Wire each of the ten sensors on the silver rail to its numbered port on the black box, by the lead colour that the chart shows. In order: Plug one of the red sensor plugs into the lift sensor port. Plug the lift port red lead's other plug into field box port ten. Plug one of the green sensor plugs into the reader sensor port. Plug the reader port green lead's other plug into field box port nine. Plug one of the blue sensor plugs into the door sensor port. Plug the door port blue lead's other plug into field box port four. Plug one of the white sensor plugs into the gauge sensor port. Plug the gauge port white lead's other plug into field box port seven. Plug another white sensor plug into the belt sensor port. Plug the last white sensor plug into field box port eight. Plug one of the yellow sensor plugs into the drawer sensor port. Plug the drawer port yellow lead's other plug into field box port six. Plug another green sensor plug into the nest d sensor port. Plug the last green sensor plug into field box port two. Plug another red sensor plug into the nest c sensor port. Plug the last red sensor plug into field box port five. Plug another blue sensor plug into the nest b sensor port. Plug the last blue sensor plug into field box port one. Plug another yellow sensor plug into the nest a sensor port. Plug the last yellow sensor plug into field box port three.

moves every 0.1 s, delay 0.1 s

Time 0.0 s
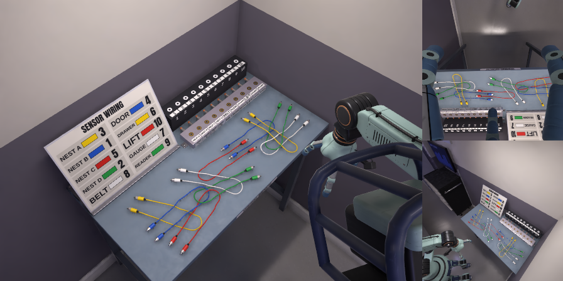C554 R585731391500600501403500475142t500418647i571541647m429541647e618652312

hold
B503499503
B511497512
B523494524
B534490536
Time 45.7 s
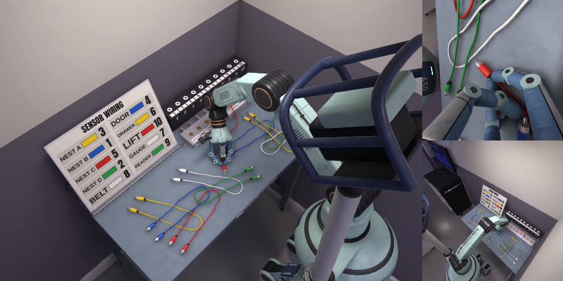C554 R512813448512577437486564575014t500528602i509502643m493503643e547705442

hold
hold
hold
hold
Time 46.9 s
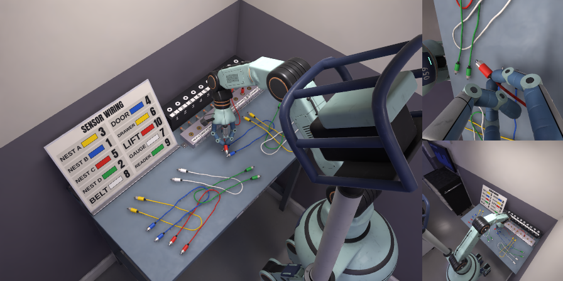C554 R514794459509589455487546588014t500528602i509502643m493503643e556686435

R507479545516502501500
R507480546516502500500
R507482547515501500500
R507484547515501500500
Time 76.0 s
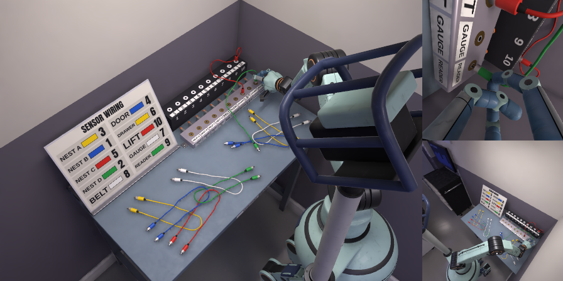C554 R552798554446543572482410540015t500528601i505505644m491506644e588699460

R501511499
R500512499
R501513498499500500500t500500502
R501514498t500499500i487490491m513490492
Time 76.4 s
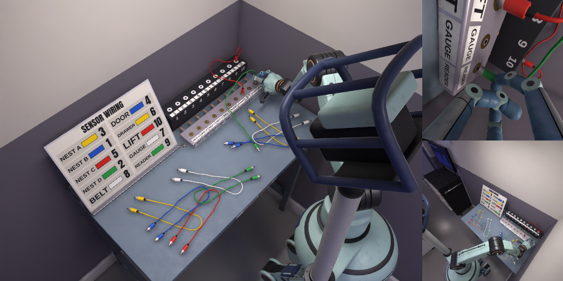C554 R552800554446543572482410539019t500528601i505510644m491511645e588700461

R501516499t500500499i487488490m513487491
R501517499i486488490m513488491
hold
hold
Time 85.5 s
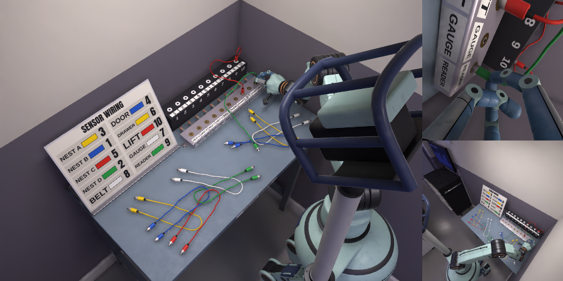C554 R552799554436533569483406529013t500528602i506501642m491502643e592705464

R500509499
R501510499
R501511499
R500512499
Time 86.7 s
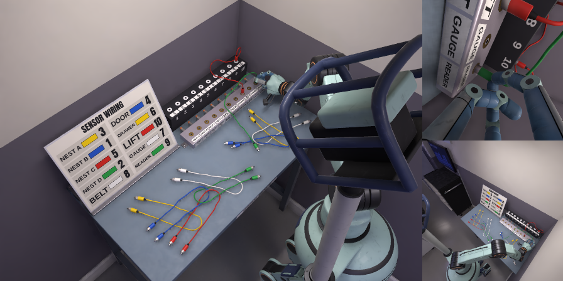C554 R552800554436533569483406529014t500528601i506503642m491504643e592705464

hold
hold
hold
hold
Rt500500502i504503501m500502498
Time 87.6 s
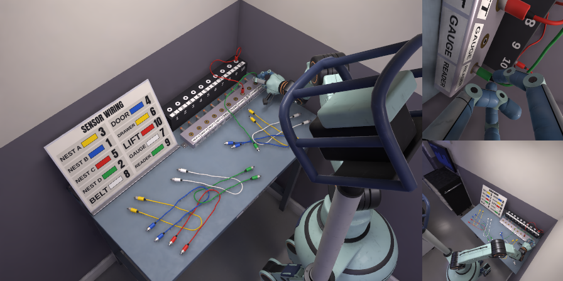C554 R552799554436534569483406530020t500528601i511504641m486505641e592705464

Ri503503504m500502504
Rt500500501i500502504m503500503
Rm503500503
Rt500500502
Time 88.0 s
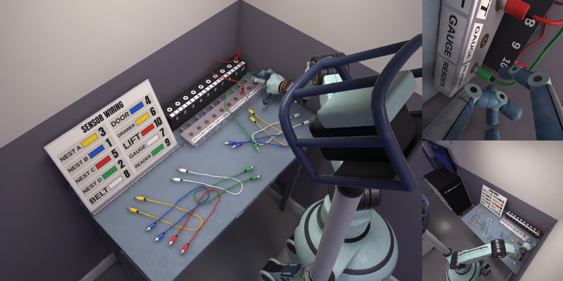C554 R552799554436534569483406530028t500528601i516508645m483508645e592705464

hold
hold
hold
R508495491
R516489481499500499500
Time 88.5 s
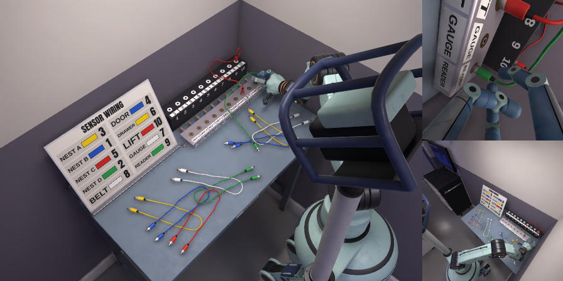C554 R552799554436534569483406530026t500528603i515509646m485508647e592705464

R518485473492501495500
R515484469484501490500
R507485467479501487500
R499488467477501486500
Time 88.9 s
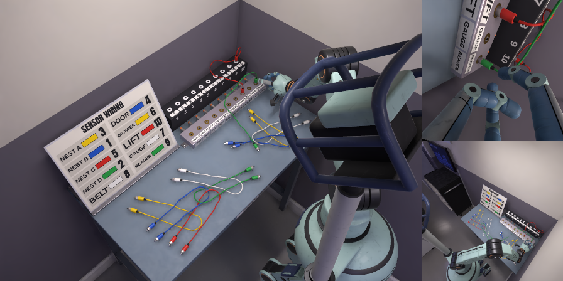C554 R559794543440546565476412541026t500528603i515509646m485508647e594691456

R493492470478501485500
R492494473479501486500
R491495475480501487500
R490495477482501487500
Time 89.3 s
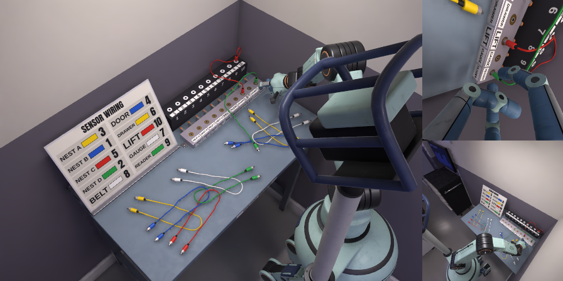C554 R558791529453575547462435565026t500528603i515509646m485508647e590678444

R488497478482502487500
R486498476480502486500
R485499473478502485500
R484500471477502484500
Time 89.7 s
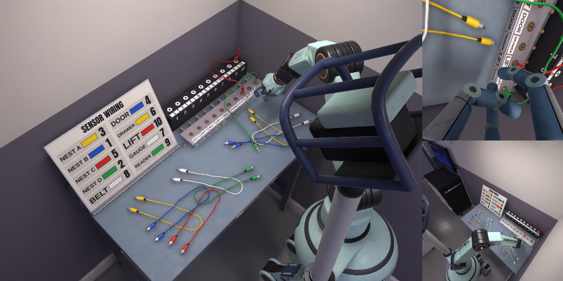C554 R554790520467590528454458579026t500528603i515509646m485508647e585674439

R484502471476502483500
R484504472476502483500
R483505472477502484500
R483507471476501484500
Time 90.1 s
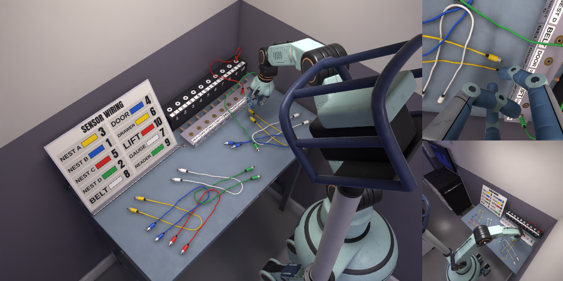C554 R547791504493599493452503588026t500528603i515509646m485508647e576680441

R485510471476501484500
R487515471477502484500
R490518472477502485500
R496520475481502488500
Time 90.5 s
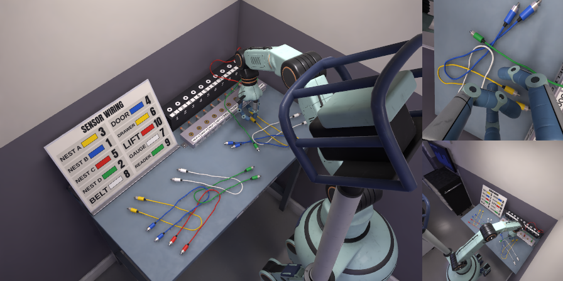C554 R541795490516590460460543581026t500528603i515509646m485508647e566694449

R501521480487501492500
R503518484492500496500
R504514489
R503508494
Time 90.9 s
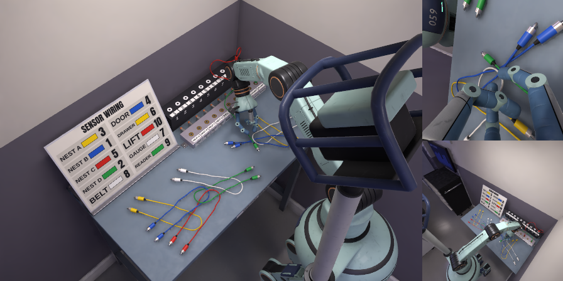C554 R541803481527577442468564570026t500528603i515509646m485508647e560707454

hold
hold
R502501496
R504502490
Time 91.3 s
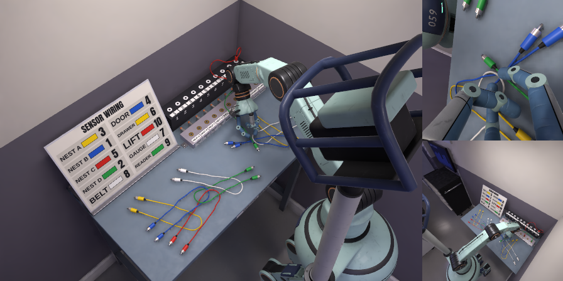C554 R542805479527576441468565569026t500528603i515509646m485508647e560707454

R506504484
R507504481
R508504480501499499500
R508504482
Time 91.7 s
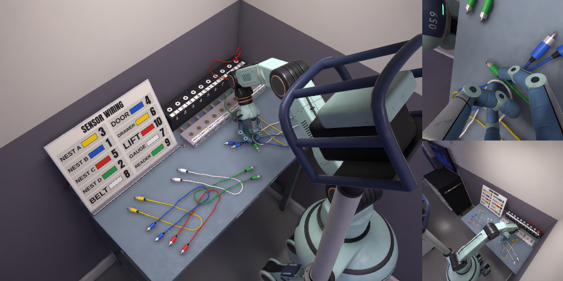C554 R545807473526576441468564569026t500528603i515509646m485508647e561703452

R505507489500500500500
R501509497
R500509500
R500506500
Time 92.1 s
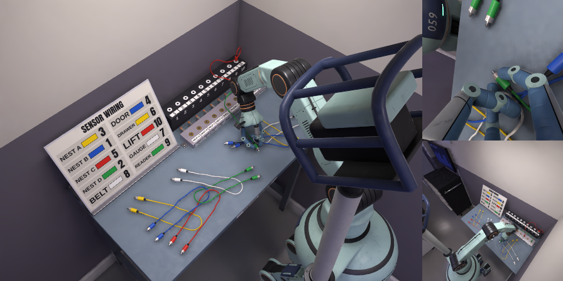C554 R547809468527577442468564570026t500528603i515509646m485508647e561701450

hold
R500501500
hold
hold
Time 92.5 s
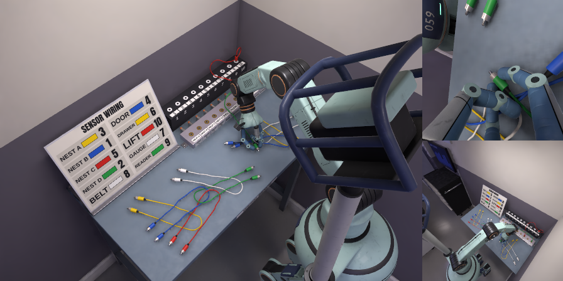C554 R547811468527577442468564570026t500528603i515509646m485508647e560702451

Ri496498500m503499500
hold
hold
Rm503499500
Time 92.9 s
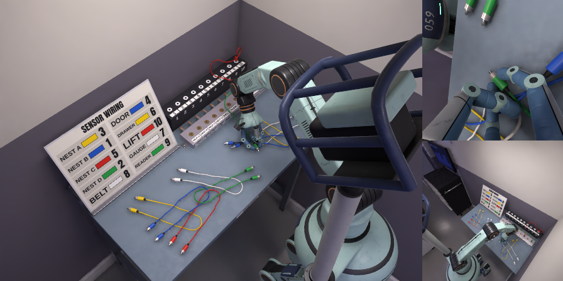C554 R547811468527577442468564570024t500528603i514508647m486508647e560702451

Ri496498500m505498499
Ri495498499m507497498
Ri494498499m508497497
Ri493499497m508498496
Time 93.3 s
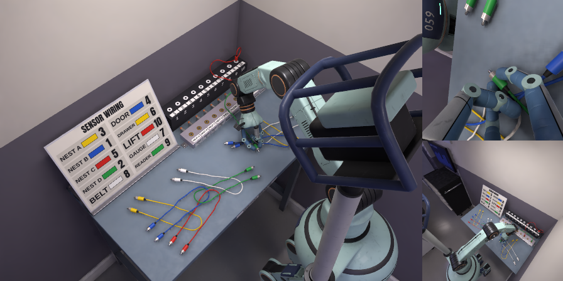C554 R547811468527577442468564570022t500528603i513507648m487507647e560702451

Ri492499496m508499496
hold
hold
hold
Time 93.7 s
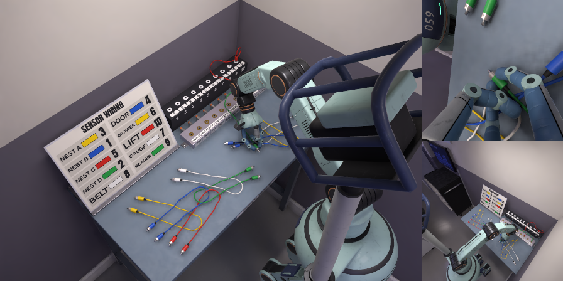C554 R547811468527577442468564570021t500528603i513506647m488506647e560702451

hold
R500499497
R499499494
R499499491
R499499488
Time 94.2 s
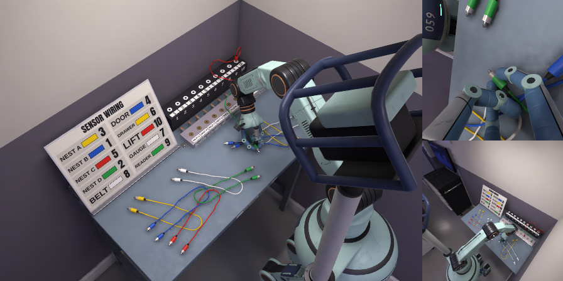C554 R547811467527577442468564570021t500528603i513506647m488506647e560701450

R499500486
R499500486
R499501489
R499501492
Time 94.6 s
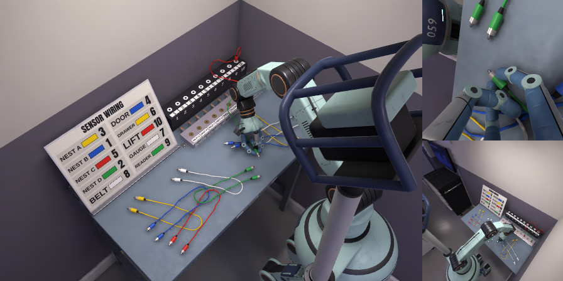C554 R546811461527577442468564570021t500528603i513506647m488506647e559698448

hold
hold
hold
hold
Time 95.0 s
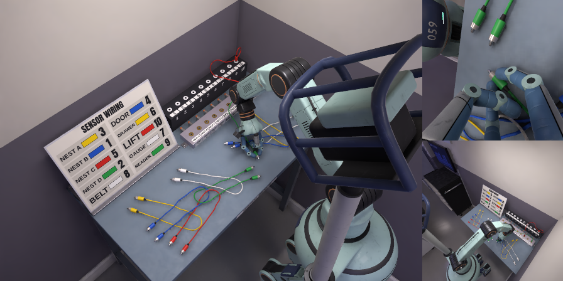C554 R546811459527577442468564570021t500528603i513506647m488506647e559697447

hold
Rt500500499i502501500m496502500
Rt500500498i504502500m493504500
Ri505503500m491505499
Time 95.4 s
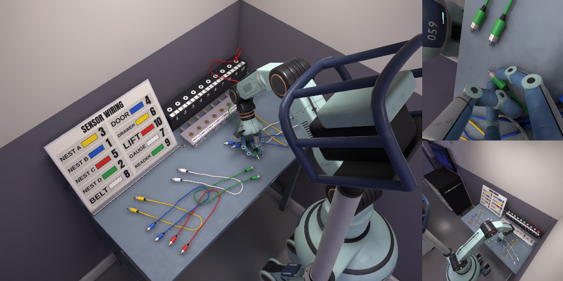C554 R546811459527577442468564570022t500528602i513506647m488506647e559697447

Ri503502500m495503500
Rt500500501i500501500m500500501
Ri498500500m504499501
hold
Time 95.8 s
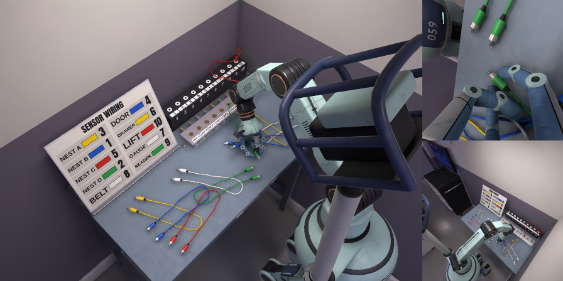C554 R546811459527577442468564570030t500528601i517509647m481510646e559697447

Rt500500501
hold
hold
hold
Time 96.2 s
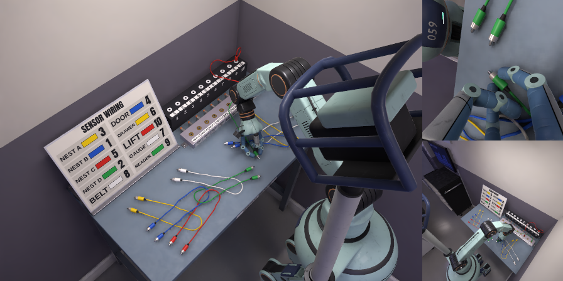C554 R546811459527577442468564570026t500528602i515509647m485509647e559697447

R500496500
R499492501
R495490510
R491489519
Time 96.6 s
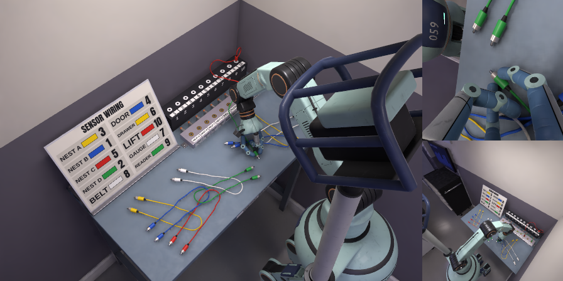C554 R546810459527577442468564570026t500528603i515508647m485509647e559696446

R490491524
R490493523
R494496514
hold
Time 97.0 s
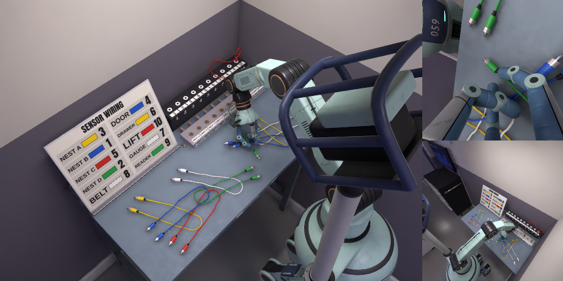C554 R542805468527577442468564570026t500528602i515509647m485509647e559700449

R500500500
hold
hold
R501503498500499500500
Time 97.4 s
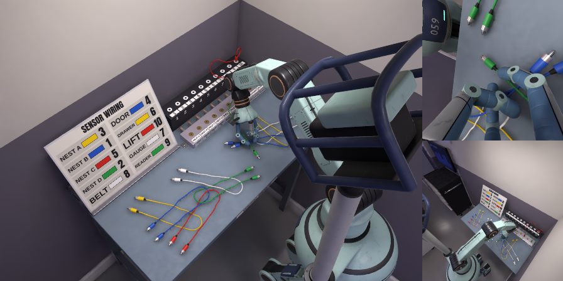C554 R541805469527577442468564570026t500528603i515509647m485509647e559701449

R502506495
R502508493500499500500
R503509493500498500500
R503509493
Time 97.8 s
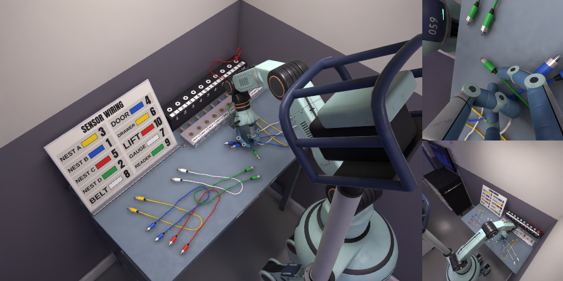C554 R542808467528577442467564569026t500528602i515509647m485509647e558701449

R503509493
R502508495
R502507497
R501507499
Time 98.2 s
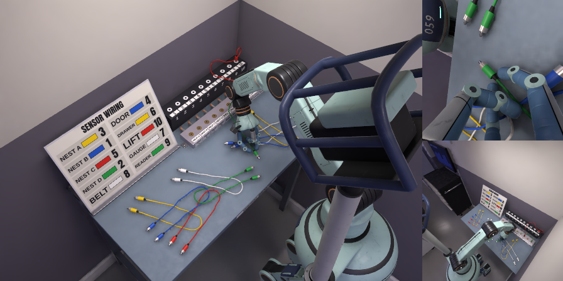C554 R543811465529577443466564569026t500528602i515508647m485509647e558701449

R500507500i500501500
Ri501504500m499503501
Ri501509502m498508502
R501504499i502513503m498512503
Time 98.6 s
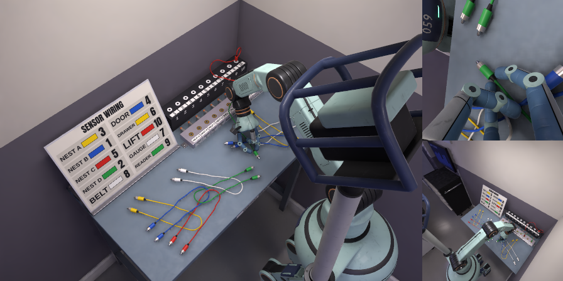C554 R543813465529577443466564569023t500528603i514504645m486504645e558703449

Ri503517504m497517504
Ri504520505m497520505
hold
Ri485493493m515493493
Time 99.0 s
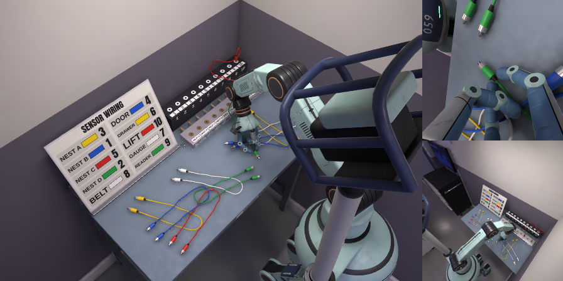C554 R543812465529577442466564569024t500528603i514507646m486507646e558702449

Rt500500499i483491490m517491490
Rm515492490
Ri491498495m510498495
Ri489500495m511499495
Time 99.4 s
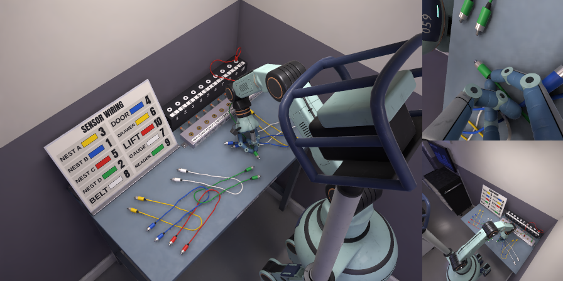C554 R543814465529577443466564569014t500528602i509501642m492500642e558703450

Ri489499494m511498494
Rt500500501i488498493m512497493
hold
hold
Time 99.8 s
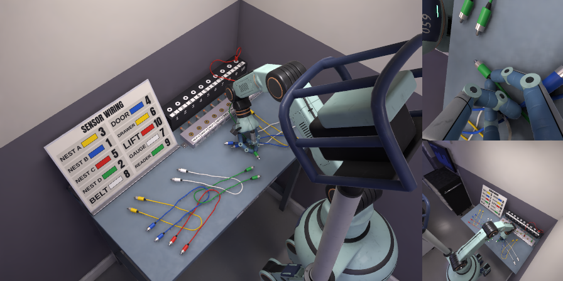C554 R543814465529577443466564569014t500528602i509501642m492500642e558703450

hold
hold
hold
hold
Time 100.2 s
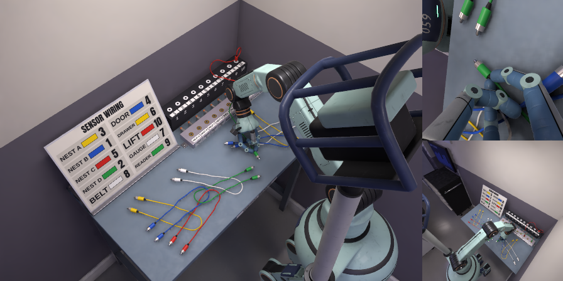C554 R543814465529577443466564569014t500528603i509500642m492500642e558703450

hold
R500486500
R499472502501501500500
R498462509508502502500
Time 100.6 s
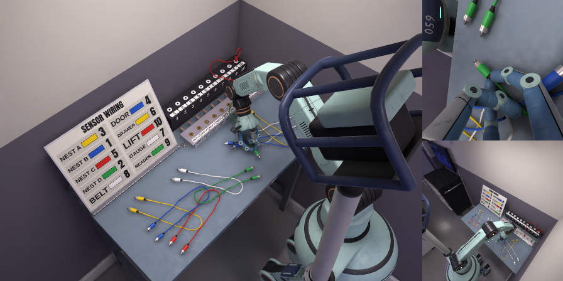C554 R543809465528577443466564569014t500528602i509500642m492500642e558701449

R497458519516504503500
R495461529519505503500
R492466537519505503500
R491472542518505503500
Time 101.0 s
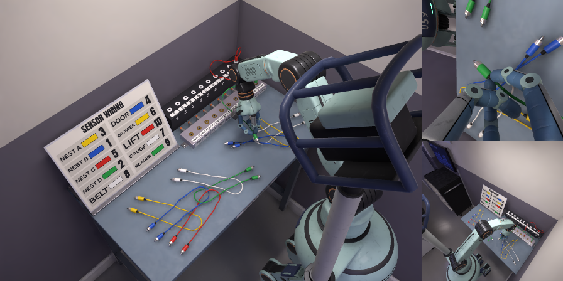C554 R541793475522589461468544584014t500528603i509500642m492500642e564687441

R491475544518505503500
R491477545518505503500
R491478546518504503500
R491480547518504504500
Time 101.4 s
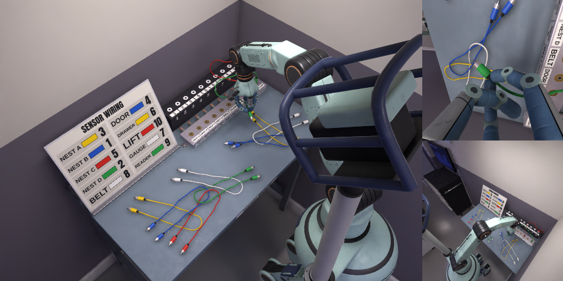C554 R537782495515598484474519595014t500528602i508500642m492500642e567682438

R490482547518504504500
R490483547518505503500
R490484547518505503500
R490486548519504503500
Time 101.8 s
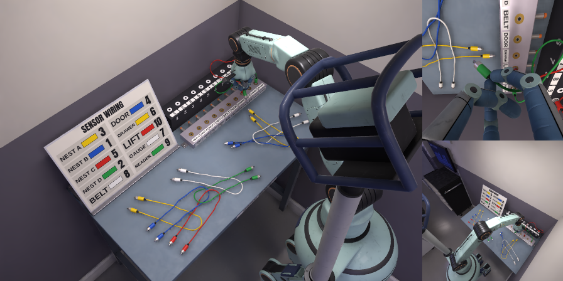C554 R532773517509599509480493598014t500528603i508500642m492500642e567682439

R490488549519504503500
R490490549519505503500
R490491550520505504500
R489494549521505504500
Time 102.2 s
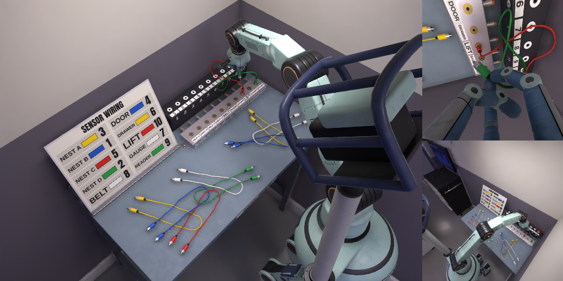C554 R527768539506593535488465593014t500528603i508500642m492500642e566687443

R489497550522505504500
R489503550524506504500
R491510546525506504500
R493520531521505503500
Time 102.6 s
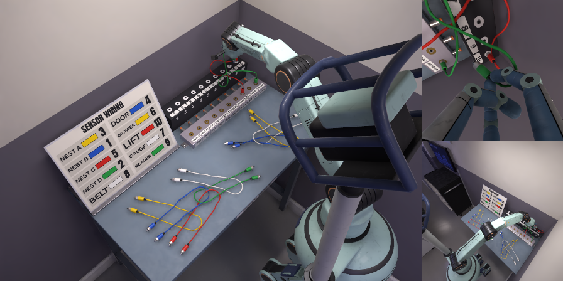C554 R523766559505580560498440580014t500528602i508500642m492500642e563696448

R495526516515503503500
R497525506509501502500
R499519501
R499510500
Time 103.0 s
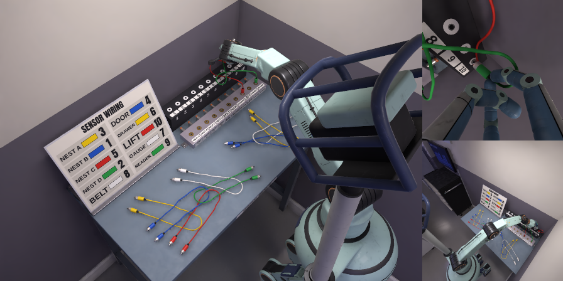C554 R521776568505565576505424565014t500528603i508500642m492500642e560703451

R499503500
hold
hold
R500503500501500501500
R500506500502500502500
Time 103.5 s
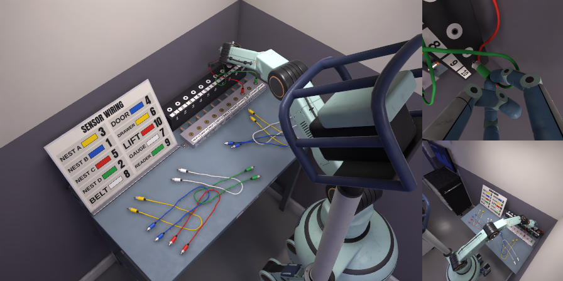C554 R521777568505565576505424564014t500528602i508500642m492500642e559704451

R501508500502500503500
R500508500502500503500
R500506500502500502500
R499505499501500502500
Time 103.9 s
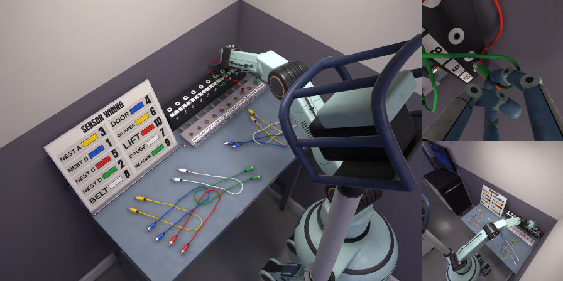C554 R521780568503562578508422562014t500528603i508500642m492500642e560704452

hold
R500501500
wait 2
R500501500
R499502500500500499500
